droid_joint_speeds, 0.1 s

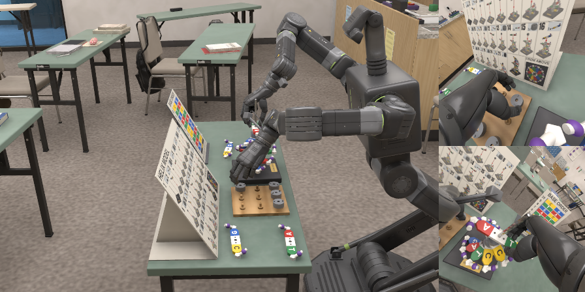R joints 138 30 -114 124 76 -67 95, 462 -64 193, 1 3 -100, 100 4 1, 21, tips 15 29 125, 24 65 125, 6 65 125, -10 43 56, -22 42 51. L joints 111 28 -113 116 55 -90 150, 521 116 69, 24 -19 -95, -61 -79 0, 45, tips 15 -17 124, 24 -76 126, 7 -76 126, -10 -40 66, -21 -39 60. Torso joints 174. Base. Camera 553 1537 821, 2 -91 -41, -100 -1 -3

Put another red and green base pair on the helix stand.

[-0.04, 0.00, -0.03, 0.02, -0.07, 0.01, 0.04, 0.94, 0.000, 0.000, 0.000, 0.000, 0.000, 0.000, 0.000, 0.000, 0.000, 0.000, 0.000, 0.000, 0.000, 0.000, 0.000, 0.00, 0.00, 0.00, 0.00, 0.00, 0.00, 0.00, 0.53, 0.000, 0.000, 0.000, 0.000, 0.000, 0.000, 0.000, 0.000, 0.000, 0.000, 0.000, 0.000, 0.000, 0.000, 0.000, 0.000, 0.000, 0.000, 0.00]
